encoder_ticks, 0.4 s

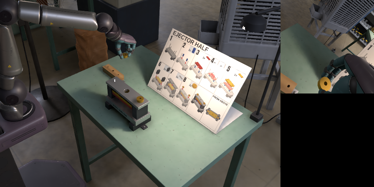R joints 22 11 0 95 23 41 -37, 550 -135 172, 1 0 -100, 100 3 1, 20, tips 16 29 124, 24 65 125, 6 64 125, -10 42 56, -22 42 51. Torso joints 555. Base. Camera -164 -1069 918, 50 58 -64, 76 -65 0
2299,2173,2043,3129,2306,2514,1625,20,16,29,124,24,65,125,6,64,125,-10,42,56,-22,42,51,555,0,0,2048

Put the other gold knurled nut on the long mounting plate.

2497,2217,2079,3067,2495,2829,1068,6,18,56,114,22,53,121,6,50,119,-10,42,56,-22,42,51,555,0,0,2048
